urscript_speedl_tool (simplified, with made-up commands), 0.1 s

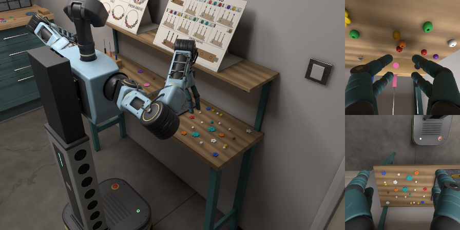R 46 635 976, 0 100 0, -67 0 74, 112, tips 19 -66 131, 19 66 131, -19 66 131, -19 -66 131. L -502 844 1818, 39 77 51, -79 -1 62, 33, tips 19 24 131, 19 -25 132, -19 -25 131, -19 25 131. Base. Camera 1706, 0 58 81, 100 -1 0

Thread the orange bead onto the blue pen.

right: speedl(in_tool([0.002, -0.004, 0.001, 0.00, 0.00, 0.00]), a=5)
right: rq_move(0)
right: set_thumb([0.000, 0.000, 0.000])
right: set_index([0.000, 0.000, 0.000])
right: set_middle([0.000, 0.000, 0.000])
right: set_ring([0.000, 0.000, 0.000])
left: speedl(in_tool([0.002, -0.002, -0.009, 0.00, 0.00, 0.00]), a=5)
left: rq_move(201)
left: set_thumb([0.000, -0.012, 0.000])
left: set_index([0.000, 0.015, 0.000])
left: set_middle([0.000, 0.016, 0.000])
left: set_ring([0.000, -0.016, 0.000])
set_base([0.000, 0.000, 0.00])
